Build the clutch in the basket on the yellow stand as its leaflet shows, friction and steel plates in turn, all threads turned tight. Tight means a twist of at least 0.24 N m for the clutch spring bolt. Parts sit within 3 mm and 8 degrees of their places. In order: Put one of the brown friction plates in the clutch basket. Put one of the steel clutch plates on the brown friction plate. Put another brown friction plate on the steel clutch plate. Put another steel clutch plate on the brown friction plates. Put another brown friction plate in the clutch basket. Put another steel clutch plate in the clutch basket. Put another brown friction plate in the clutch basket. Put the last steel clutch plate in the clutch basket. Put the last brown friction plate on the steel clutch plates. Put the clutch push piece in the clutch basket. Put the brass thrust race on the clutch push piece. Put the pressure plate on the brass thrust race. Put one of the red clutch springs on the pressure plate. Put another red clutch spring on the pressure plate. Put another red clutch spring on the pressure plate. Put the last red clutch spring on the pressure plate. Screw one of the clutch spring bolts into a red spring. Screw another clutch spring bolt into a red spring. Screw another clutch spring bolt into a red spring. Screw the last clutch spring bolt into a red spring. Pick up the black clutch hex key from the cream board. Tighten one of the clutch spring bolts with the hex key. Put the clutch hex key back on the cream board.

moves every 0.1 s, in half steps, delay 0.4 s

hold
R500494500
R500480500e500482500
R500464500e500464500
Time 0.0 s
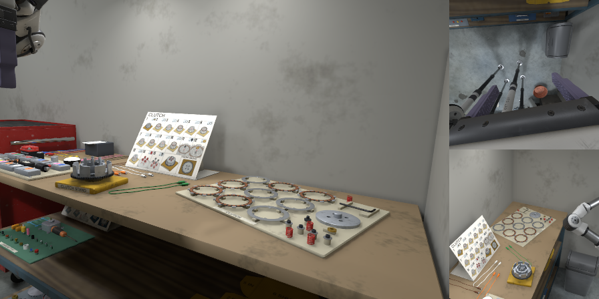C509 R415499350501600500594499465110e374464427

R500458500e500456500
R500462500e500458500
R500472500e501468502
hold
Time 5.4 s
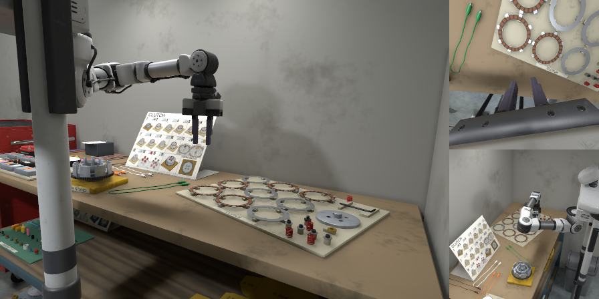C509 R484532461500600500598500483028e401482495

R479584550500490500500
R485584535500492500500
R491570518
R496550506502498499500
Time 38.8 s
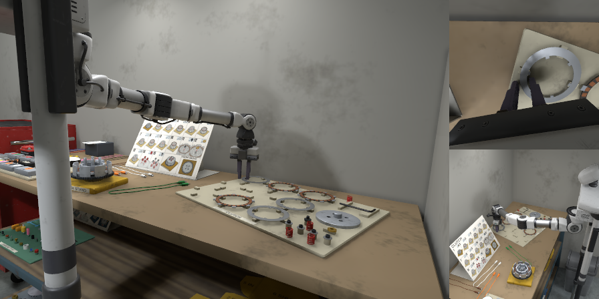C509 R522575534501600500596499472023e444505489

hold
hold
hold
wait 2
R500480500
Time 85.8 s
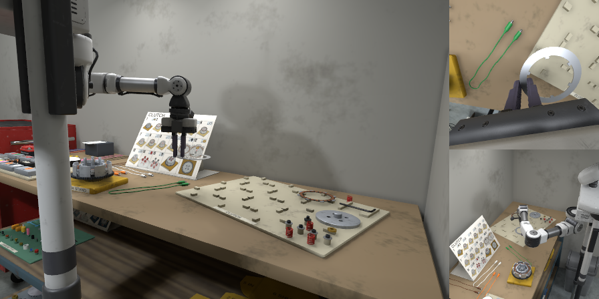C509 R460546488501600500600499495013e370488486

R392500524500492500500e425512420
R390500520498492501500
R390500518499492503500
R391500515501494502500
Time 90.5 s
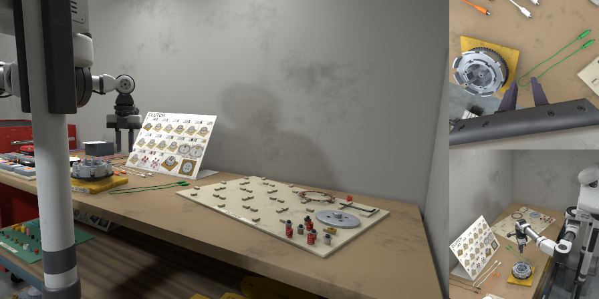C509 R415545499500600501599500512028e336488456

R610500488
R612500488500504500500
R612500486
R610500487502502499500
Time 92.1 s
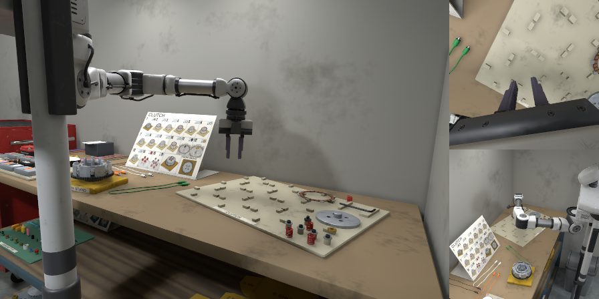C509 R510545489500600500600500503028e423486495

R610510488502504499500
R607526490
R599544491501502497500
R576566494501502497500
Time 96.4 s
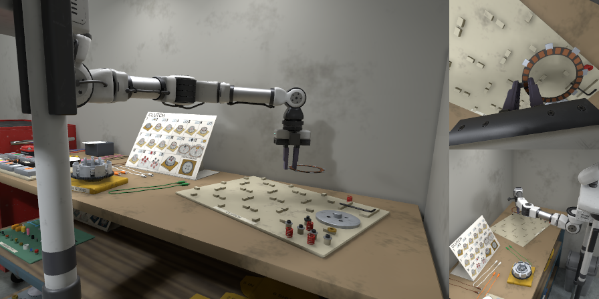C509 R554550483502600500600498503018e466491477

R392500513498492501500
R392502513498494501500
R392502513499494503500
R390502513499494503500
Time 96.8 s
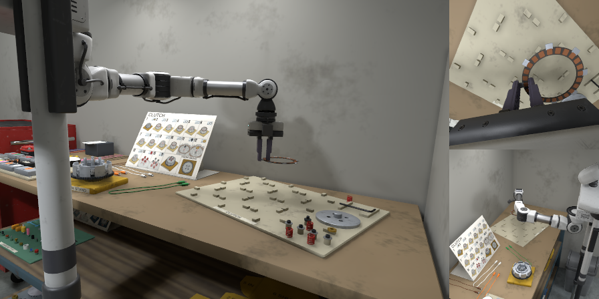C509 R532546485501600500600499508018e444488490

R390502513498494501500
R393500515498492501500
R393500515498492501500e390504490
R392500513500494500500e394504482
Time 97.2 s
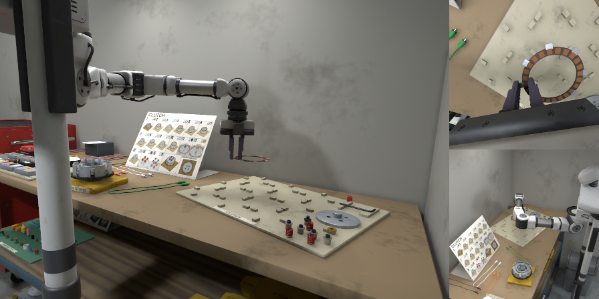C509 R508546488501600500599499513018e421487495

R392500513500494500500e396504475
R394498512499494503500
R394500512498494501500
R392500513500494500500
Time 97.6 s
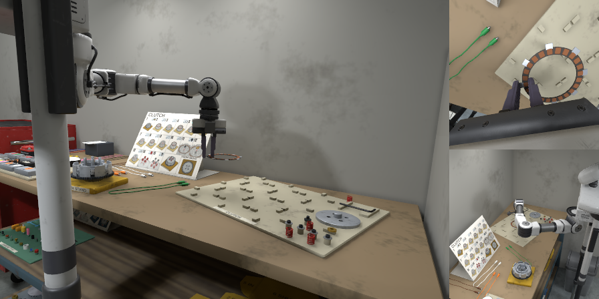C509 R484546490501600499598499518018e397487495

R391500511500492500500
R393500510499492503500
R395500510499494503500
R393500510500494500500e414508426
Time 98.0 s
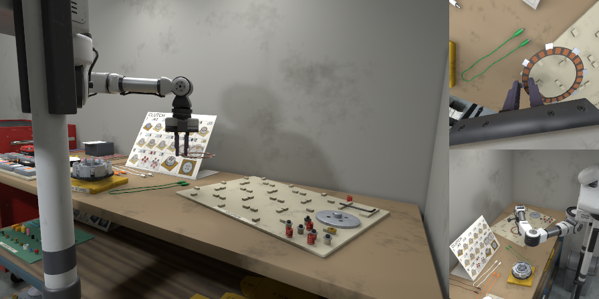C509 R464546493501600500598499522018e374487488

R393500508500494500500e416508419
R392500506500494500500e426506416
R394500506501494502500e434502415
R393500504501492502500e439506411
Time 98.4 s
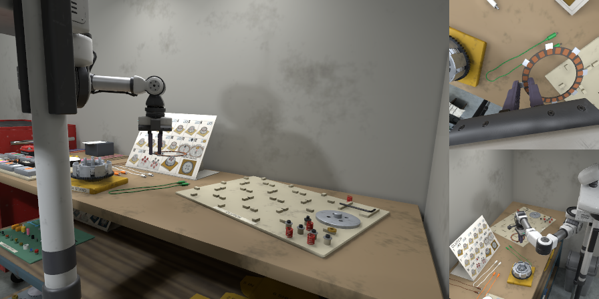C509 R438546495500600499596500527018e353487474

R391500505498492501500
R393500502500494500500
R392500500501494502500
R394500499501494502500
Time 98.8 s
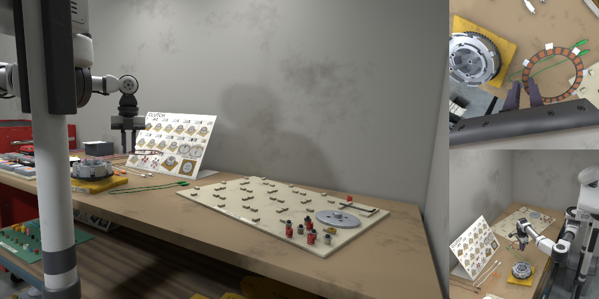C509 R414546496500600500595500532018e336489456

R396500499500492500500
R403506496500494500500
R418512495501496502500
R451520498501496502500
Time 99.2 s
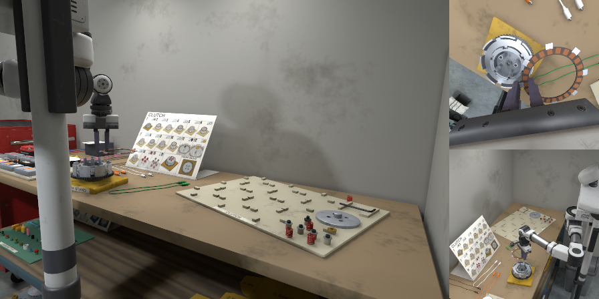C509 R390546496500600500593500537018e326490436

R481522500
R496516501
hold
hold
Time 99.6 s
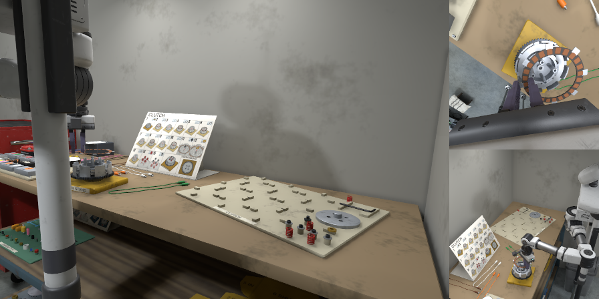C509 R372547495500600500592500540018e322491421

hold
hold
R500510500499500498500
R497520499e499518496
R497520499e501520496
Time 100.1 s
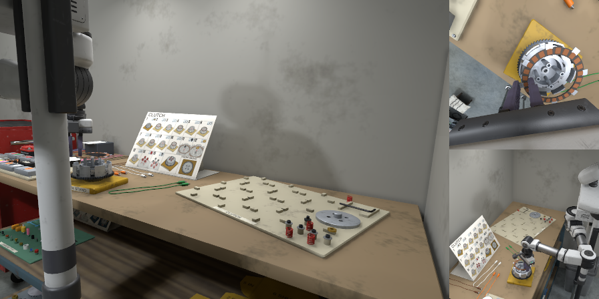C509 R370550495500600500591500541018e322492419

R500516500
R500516500
R500516500500498500510
R500508500500498500509
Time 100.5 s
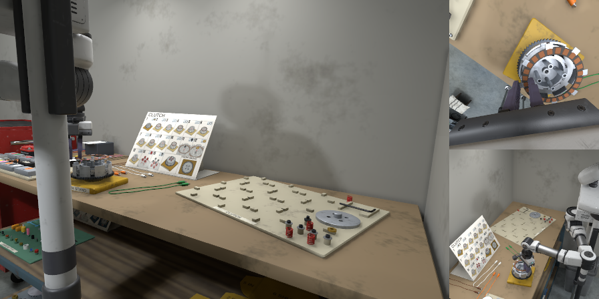C509 R370553495501600500591500541018e322494419

hold
hold
hold
hold
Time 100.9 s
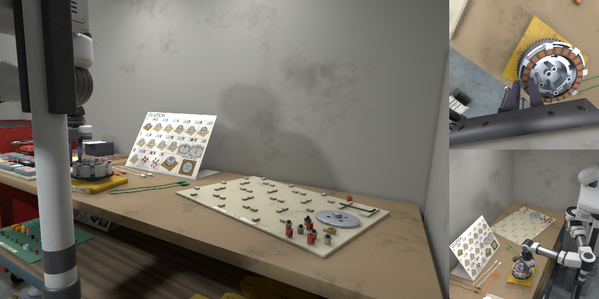C509 R369556495500600500591500542018e322496419

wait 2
R500488500
R500476500
R500462500
R507454502
R541460507500496500500
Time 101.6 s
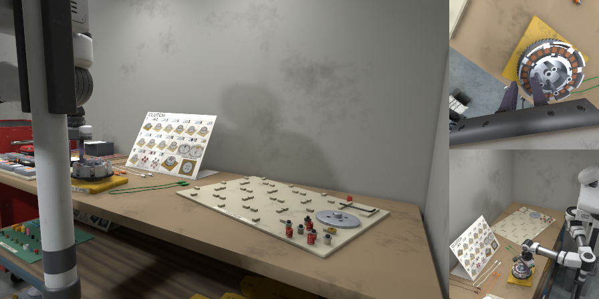C509 R370556495501600500591500542027e322496419

R581472512500490500489
R601486511500488500500
R609498508500488500500
R610500504500488500500
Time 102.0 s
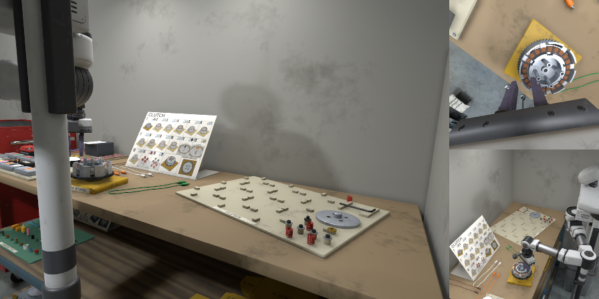C509 R370549495501600500591500542027e322492419

R610500499500488500500
R609500495500486500500
R609500491499486498500
R608500487501488497500
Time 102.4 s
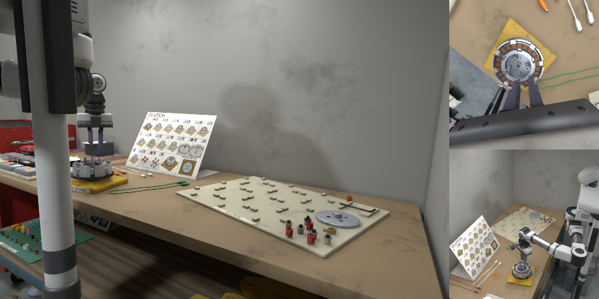C509 R387545497500600500588500548017e326489435

R607500485502488499500
R608500481500488500500
R608500476500488500500
R604500471500488500500e579500572
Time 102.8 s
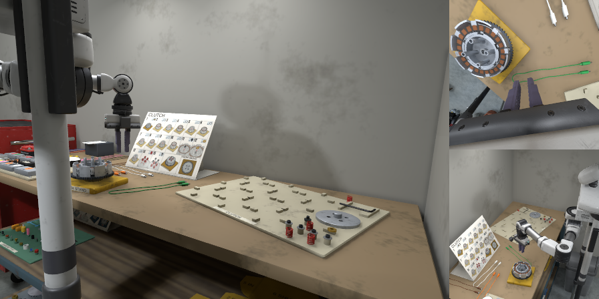C509 R411545497500600500583500556016e335487454

R603500468500488500500
R604500465499486498500
R603500461499486498500
R600500458500488500500
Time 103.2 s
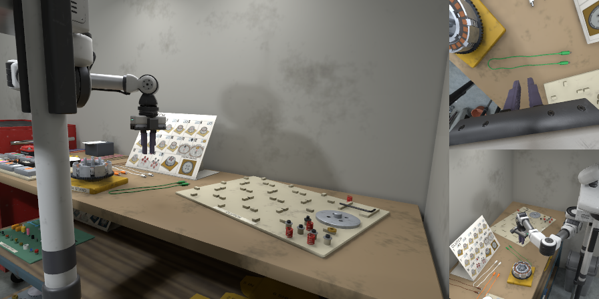C509 R438545493500600500577500564016e350485472

R599500456502488499500
R598500455502488499500
R598500453500488500500
R596500449499488498500
